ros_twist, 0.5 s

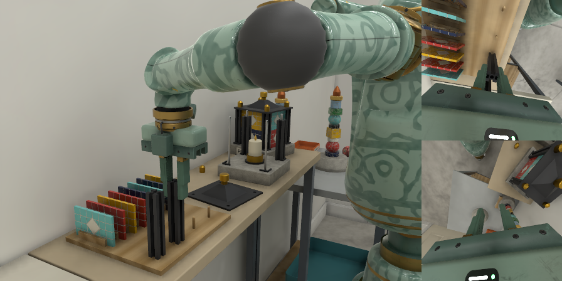R 361 -347 273, 1 0 -100, 78 62 1, 34. L 349 424 112, 0 -1 -100, -100 -8 1, 22. Base. Camera -83 943 379, 55 -80 -25, -83 -56 0

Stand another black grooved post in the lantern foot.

right_twist: {linear: {x: 0.000, y: 0.000, z: 0.000}, angular: {x: 0.00, y: 0.00, z: 0.00}}
right_gripper: {position: 0.034}
left_twist: {linear: {x: 0.009, y: -0.021, z: 0.129}, angular: {x: 0.00, y: 0.00, z: 0.00}}
left_gripper: {position: 0.000}
cmd_vel: {linear: {x: 0.000, y: 0.000}, angular: {z: 0.000}}
